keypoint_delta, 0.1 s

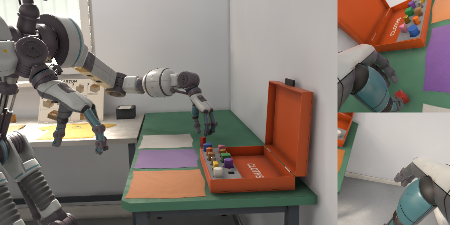R -242 238 914, 0 100 0, 91 0 -41, 119, tips 21 -14 152, 30 130 154, 6 130 155. L 140 385 1616, 0 100 0, -61 0 79, 34, tips 21 -31 153, 30 -85 155, 5 -85 155. Camera 461, -1 18 98, 100 4 0

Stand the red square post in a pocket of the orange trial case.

R500500500t500500500i500500500 L500523500502501496497501504t500500500i500500500m500501500
